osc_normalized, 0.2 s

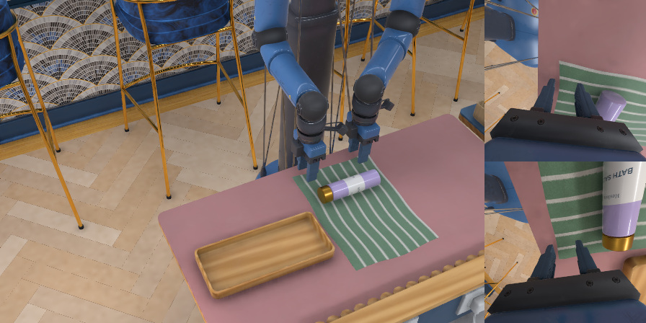R 356 -236 31, 2 0 -100, 100 4 2, 40. L 346 -71 31, 2 -1 -100, 100 3 2, 40. Base. Camera 1365 -815 1201, -67 26 -70, 37 93 -1

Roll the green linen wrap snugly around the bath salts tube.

[-0.003, 0.002, -0.017, 0.000, 0.000, 0.000, 0.14, 0.003, 0.000, -0.016, 0.002, -0.007, 0.000, 0.15, 0.000, 0.000, 0.000]
